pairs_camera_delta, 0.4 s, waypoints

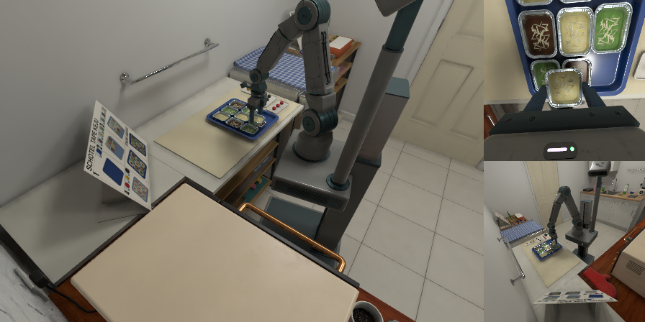R 71 -224 1376, -3 73 68, 55 -56 62, 69. Base. Camera 872, 3 -72 -69

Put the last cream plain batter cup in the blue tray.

position x=+53 y=-56 z=+66 rotation rx=+0.4 ry=+0.8 rz=+0.9 grip=-3 | base forward=+0 left=+0 turn_left=+0.0
